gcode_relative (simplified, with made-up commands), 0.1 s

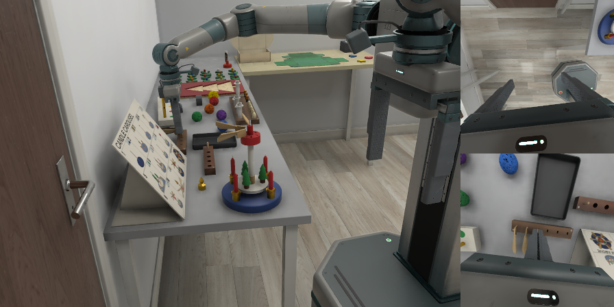R 678 -386 52, -6 1 -100, 14 99 0, 2. L 414 441 260, 0 0 -100, 0 -100 0, 128. Base. Camera 766 892 541, -18 -89 -42, -97 22 -4

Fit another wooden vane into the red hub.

T1 G91 G1 X-1.2 Y4.1 Z10.8 A0.2 B0.0 C1.7 S0.0
